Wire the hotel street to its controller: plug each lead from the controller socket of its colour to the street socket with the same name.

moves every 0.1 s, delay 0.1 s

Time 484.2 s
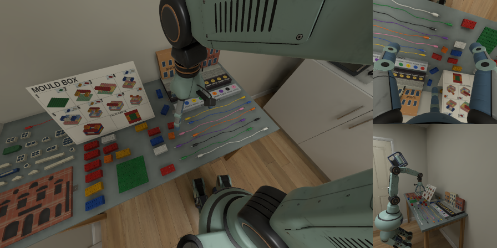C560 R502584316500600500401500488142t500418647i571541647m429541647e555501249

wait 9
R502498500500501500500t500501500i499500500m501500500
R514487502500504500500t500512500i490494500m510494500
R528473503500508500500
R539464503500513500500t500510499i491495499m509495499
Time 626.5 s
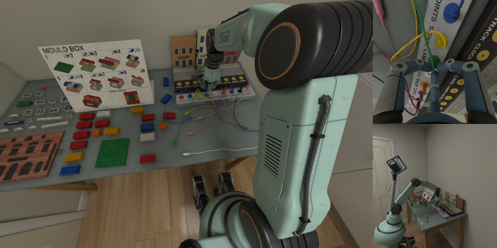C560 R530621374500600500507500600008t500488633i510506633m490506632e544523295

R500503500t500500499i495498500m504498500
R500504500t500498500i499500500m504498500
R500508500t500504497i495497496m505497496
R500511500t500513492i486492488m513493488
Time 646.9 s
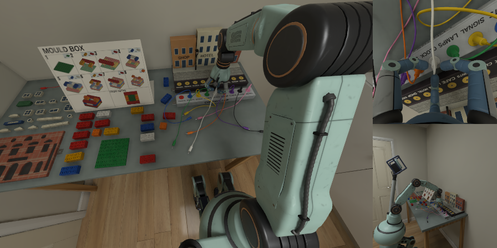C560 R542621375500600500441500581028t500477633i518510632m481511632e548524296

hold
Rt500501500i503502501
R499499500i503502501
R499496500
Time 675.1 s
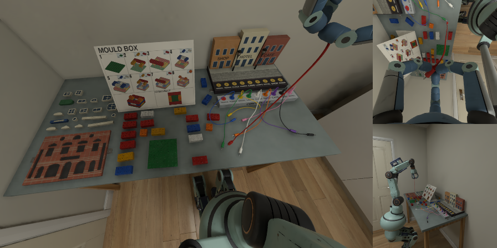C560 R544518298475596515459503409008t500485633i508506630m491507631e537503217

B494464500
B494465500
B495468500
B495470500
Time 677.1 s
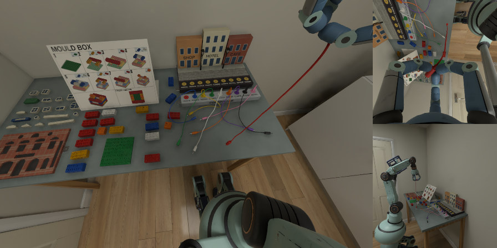C560 R544518298475596515459504409008t500485633i508506630m491507631e538503217

hold
hold
hold
hold
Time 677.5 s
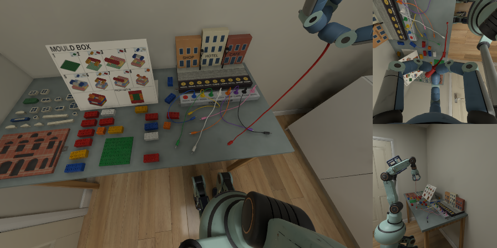C560 R544518298475596515459503409008t500485633i508506630m491507631e539503217

hold
hold
hold
hold
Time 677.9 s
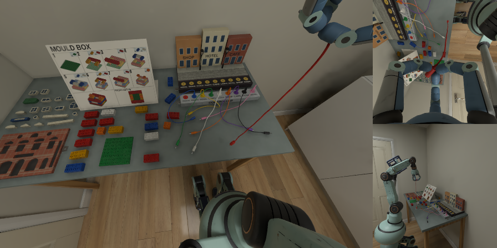C560 R544518298475596515459503409008t500485633i508506630m491507631e539503217

hold
hold
hold
hold
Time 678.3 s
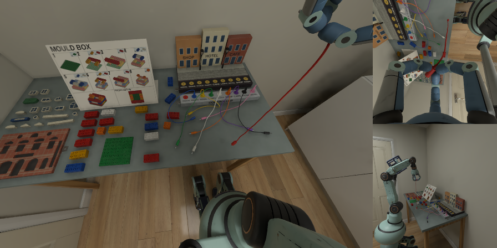C560 R544518298475596515459503409008t500485633i508506630m491507631e539503217

hold
hold
hold
Rt500507496m500495499
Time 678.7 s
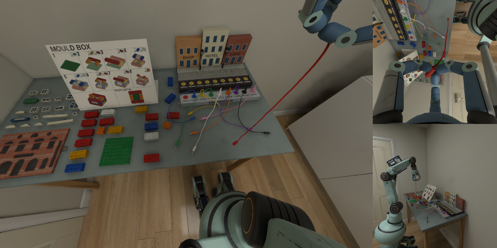C560 R544518298475596515459503409008t500485633i508506630m491507631e539503217

hold
hold
hold
hold
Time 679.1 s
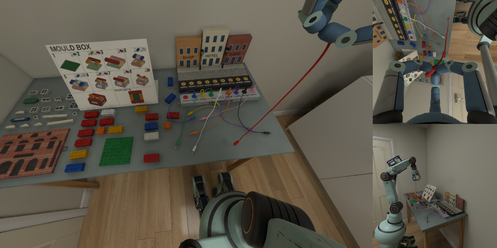C560 R544518298475596515459503409008t500485632i508506630m491507631e539503217

hold
hold
hold
hold
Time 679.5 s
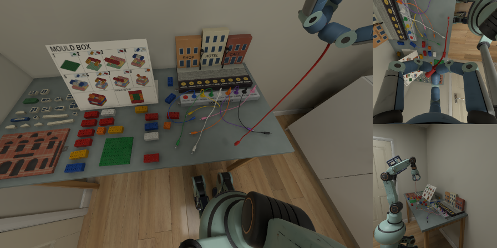C560 R544518298475596515459503409008t500485632i508506630m491507631e539503217

hold
hold
hold
hold
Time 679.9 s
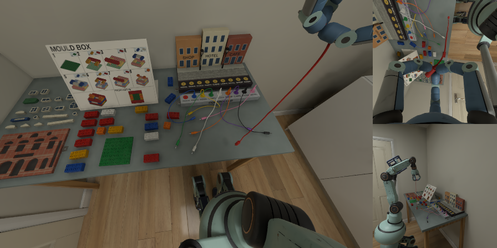C560 R544518298475596515459503409008t500485632i508506630m491507631e539503217

hold
hold
Rt500505497i498496497
hold
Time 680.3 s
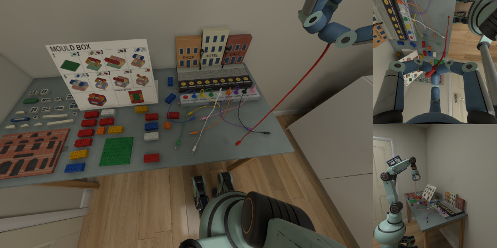C560 R544518298475596515459503409008t500485632i508506630m491507631e539503217

R500509500t500510494i493492493m506492494
R500524500t500515490i487489487m513488488
R498537502t500516489i485488484m515487485
R496544507i487487485
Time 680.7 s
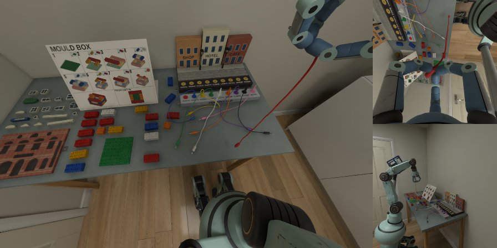C560 R544525298475596515459503409006t500486631i505506630m492507631e539504215

R492543514499503500500i488487485
R486539522498509501500
R483535528497515502500
R481534531495520503500
